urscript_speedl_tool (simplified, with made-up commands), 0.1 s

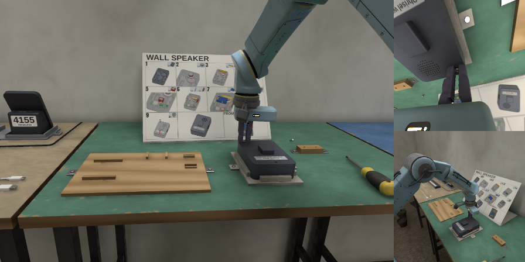R 131 232 651, 0 100 0, -100 0 3, 8. Base. Camera 1091, 1 31 95, 100 -3 0

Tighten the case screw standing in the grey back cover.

speedl(in_tool([-0.013, -0.007, -0.010, 0.08, 0.02, 2.02]), a=5)
rq_move(254)
set_base([0.000, 0.000, 0.00])
